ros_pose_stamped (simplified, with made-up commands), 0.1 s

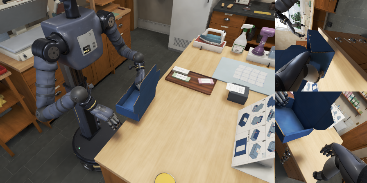R 434 -264 1053, 4 -7 -100, 90 43 0, 67, tips 15 6 125, 21 88 125, 4 89 125, -12 89 122, -28 91 109. L 445 113 992, 67 0 -74, -1 100 0, 3, tips 11 -39 123, 22 -57 124, 4 -57 125, -12 -58 121, -27 -58 109. Base. Camera 870 -669 1799, -39 62 -68, 85 52 -1
right_pose: {position: {x: 0.4338, y: -0.2645, z: 1.0526}, orientation: {x: 0.534, y: 0.844, z: -0.022, w: 0.035}}
right_gripper: {position: 0.0674}
right_thumb: {thumb_x: 0.0151, thumb_y: 0.0058, thumb_z: 0.1245}
right_index: {index_x: 0.0210, index_y: 0.0880, index_z: 0.1252}
right_middle: {middle_x: 0.0040, middle_y: 0.0885, middle_z: 0.1253}
right_ring: {ring_x: -0.0121, ring_y: 0.0891, ring_z: 0.1218}
right_little: {little_x: -0.0275, little_y: 0.0907, little_z: 0.1087}
left_pose: {position: {x: 0.4449, y: 0.1129, z: 0.9924}, orientation: {x: -0.005, y: 0.934, z: 0.001, w: 0.358}}
left_gripper: {position: 0.0034}
left_thumb: {thumb_x: 0.0107, thumb_y: -0.0390, thumb_z: 0.1227}
left_index: {index_x: 0.0221, index_y: -0.0573, index_z: 0.1245}
left_middle: {middle_x: 0.0041, middle_y: -0.0574, middle_z: 0.1249}
left_ring: {ring_x: -0.0120, ring_y: -0.0578, ring_z: 0.1214}
left_little: {little_x: -0.0269, little_y: -0.0579, little_z: 0.1092}
base: {forward: 0.0000, left: 0.0000, turn_left: 0.000}

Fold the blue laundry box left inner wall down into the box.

right_pose: {position: {x: 0.4347, y: -0.2651, z: 1.0525}, orientation: {x: 0.534, y: 0.844, z: -0.022, w: 0.036}}
right_thumb: {thumb_x: 0.0150, thumb_y: 0.0059, thumb_z: 0.1245}
right_index: {index_x: 0.0211, index_y: 0.0876, index_z: 0.1252}
right_middle: {middle_x: 0.0040, middle_y: 0.0880, middle_z: 0.1253}
right_ring: {ring_x: -0.0122, ring_y: 0.0895, ring_z: 0.1218}
right_little: {little_x: -0.0274, little_y: 0.0901, little_z: 0.1093}
left_pose: {position: {x: 0.4430, y: 0.1127, z: 1.0013}, orientation: {x: 0.000, y: 0.934, z: -0.003, w: 0.357}}
left_gripper: {position: 0.0005}
left_thumb: {thumb_x: 0.0167, thumb_y: -0.0709, thumb_z: 0.1057}
left_index: {index_x: 0.0203, index_y: -0.0417, index_z: 0.1173}
left_middle: {middle_x: 0.0044, middle_y: -0.0466, middle_z: 0.1200}
left_ring: {ring_x: -0.0117, ring_y: -0.0552, ring_z: 0.1195}
left_little: {little_x: -0.0259, little_y: -0.0568, little_z: 0.1092}
